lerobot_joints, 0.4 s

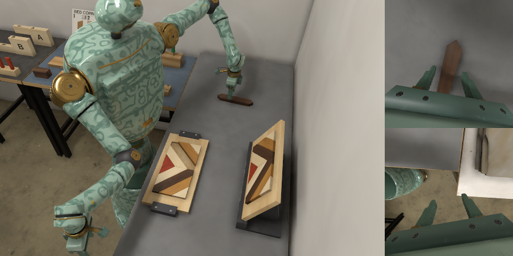R joints 52 -8 68 104 73 142 2, 354 -495 93, -2 0 -100, 66 -75 -1, 60. L joints 17 100 -55 114 96 -55 -124, 265 499 50, 1 -1 -100, -35 94 -2, 60. Torso joints 393. Base. Camera 867 -592 1063, -43 54 -72, 78 62 0
{"right_j1.pos": 52.4, "right_j2.pos": -7.8, "right_j3.pos": 68.4, "right_j4.pos": 103.7, "right_j5.pos": 73.2, "right_j6.pos": 142.3, "right_j7.pos": 2.4, "right_grip.pos": 55, "left_j1.pos": 17.2, "left_j2.pos": 99.9, "left_j3.pos": -55.2, "left_j4.pos": 114.1, "left_j5.pos": 96.0, "left_j6.pos": -54.8, "left_j7.pos": -123.9, "left_grip.pos": 55, "t1.pos": 393.1, "forward.pos": 0.0, "left.pos": 0.0, "turn_left.pos": 0.0}

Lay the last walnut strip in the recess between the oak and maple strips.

{"right_j1.pos": 52.4, "right_j2.pos": -7.8, "right_j3.pos": 68.3, "right_j4.pos": 103.7, "right_j5.pos": 73.2, "right_j6.pos": 142.3, "right_j7.pos": 2.4, "right_grip.pos": 55, "left_j1.pos": 16.6, "left_j2.pos": 97.5, "left_j3.pos": -55.5, "left_j4.pos": 112.3, "left_j5.pos": 94.4, "left_j6.pos": -54.5, "left_j7.pos": -124.3, "left_grip.pos": 46, "t1.pos": 393.0, "forward.pos": 0.1, "left.pos": 0.2, "turn_left.pos": 0.0}
